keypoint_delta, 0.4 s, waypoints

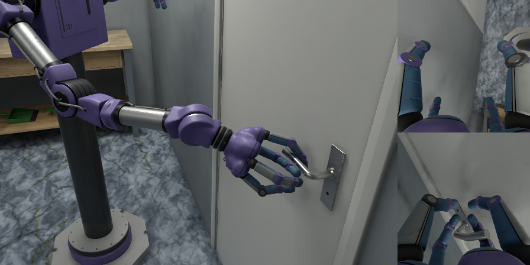R 227 454 622, 88 37 -28, 42 -90 12, 37, tips 0 -30 176, 27 0 175, 0 27 175, -27 0 175. L -99 146 1525, 36 93 1, -43 17 -89, 195, tips 0 110 179, 110 0 179, 0 -110 179, -110 0 179. Camera 1423, 0 47 88, 100 1 0

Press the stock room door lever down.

R503544492498504500502496501t500498503i505500504m500505504r495500504 L500500500
